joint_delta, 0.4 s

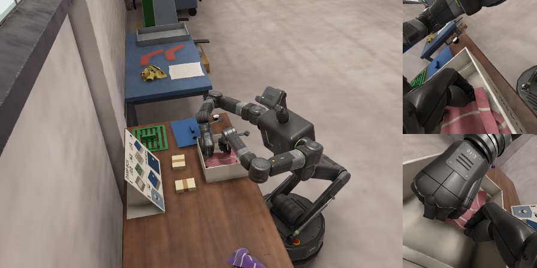R joints 105 75 -79 123 111 -65 -23, 420 -223 44, 0 0 -100, 35 94 0, 0, tips 13 38 125, 20 49 125, 4 49 125, -13 47 122, -28 49 110. L joints 111 1 -85 101 105 -57 -13, 319 -185 44, 0 0 -100, 36 93 0, 0, tips 15 -38 126, 20 -51 126, 3 -50 126, -13 -48 122, -28 -49 109. Torso joints 135. Base. Camera 1220 1210 1356, -38 -72 -58, -86 51 -7

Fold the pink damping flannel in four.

R483510495502492512484500t504524491i499486494m501494497r500500500l500500500 L489492488499483512506500t503474490i499513495m502508496r500500500l500499500 B500500500
